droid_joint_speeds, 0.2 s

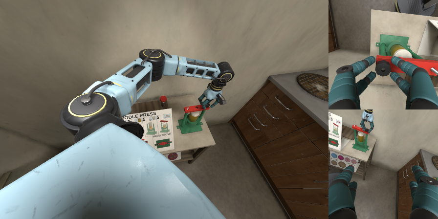R joints -1 59 29 110 -74 84 -154, 456 -336 453, 45 68 -58, 89 -33 31, 112, tips 19 -66 131, 19 66 131, -19 66 131, -19 -66 131. L joints 82 34 -93 76 -95 81 -164, 555 188 248, 0 1 -100, -90 44 0, 30, tips 19 23 131, 19 -23 131, -19 -23 131, -19 23 131. Torso joints 867. Base. Head 49 54. Camera 102 53 757, 38 44 -81, 75 -66 0

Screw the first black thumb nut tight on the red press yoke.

[0.04, 0.04, 0.00, -0.01, 0.03, 0.01, 0.03, 0.00, 0.000, 0.000, 0.000, 0.000, 0.000, 0.000, 0.000, 0.000, 0.000, 0.000, 0.000, 0.000, 0.11, 0.00, -0.10, 0.00, 0.10, -0.01, 1.95, 0.73, 0.000, 0.000, 0.000, 0.000, 0.000, 0.000, 0.000, 0.000, 0.000, 0.000, 0.000, 0.000, -0.017, 0.000, 0.000, 0.00, 0.00, 0.00]
